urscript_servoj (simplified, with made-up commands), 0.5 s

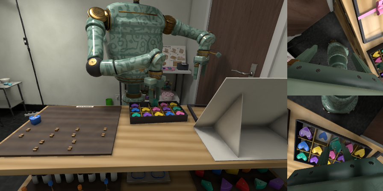R joints 44 18 -63 102 91 -129 99, 386 -58 63, 0 0 -100, -24 97 0, 38. L joints 58 66 -68 126 108 -109 113, 353 286 149, 0 -1 -100, 35 -94 1, 110. Torso joints 417. Base. Camera 985 -452 366, -82 45 -37, 47 88 2
right: servoj([0.7744, 0.3115, -1.0992, 1.7733, 1.5931, -2.2591, 1.7329])
right: rq_move(167)
left: servoj([1.0141, 1.1448, -1.1797, 2.1950, 1.8799, -1.8968, 1.9692])
left: rq_move(0)
set_torso([0.417])
set_base([0.000, 0.000, 0.0000])

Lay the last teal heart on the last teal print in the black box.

right: servoj([0.7331, 0.3006, -1.0956, 1.7256, 1.5028, -2.1916, 1.6520])
right: rq_move(133)
set_base([0.000, 0.000, -0.0003])
